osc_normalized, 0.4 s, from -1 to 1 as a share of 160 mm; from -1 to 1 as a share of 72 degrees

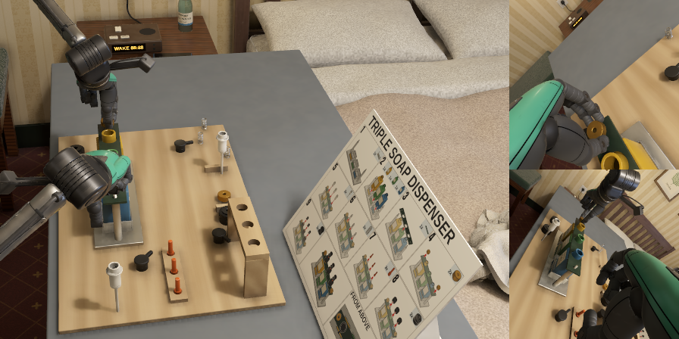R 476 -238 203, 13 26 -96, 17 94 28, 21, tips 16 21 106, 17 72 107, 6 43 75, -10 40 66, -22 39 59. L 504 141 130, 0 -1 -100, -11 -99 1, 17, tips 16 -30 124, 23 -61 125, 6 -63 125, -10 -40 60, -21 -39 54. Base. Camera 482 -1174 902, 20 80 -56, 98 -22 4

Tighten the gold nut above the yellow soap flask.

[0.000, 0.000, 0.000, 0.000, 0.000, 0.000, 0.55, 0.000, 0.000, 0.000, 0.000, 0.000, 0.000, 0.000, 0.000, 0.000, 0.000, 0.000, 0.000, 0.000, 0.000, 0.000, -0.001, -0.008, 0.001, -0.003, -0.005, -0.618, 0.96, -0.008, 0.000, 0.004, 0.000, 0.000, 0.000, 0.000, 0.000, 0.000, 0.001, -0.005, -0.009, -0.002, -0.006, -0.006, 0.000, 0.000, 0.000]
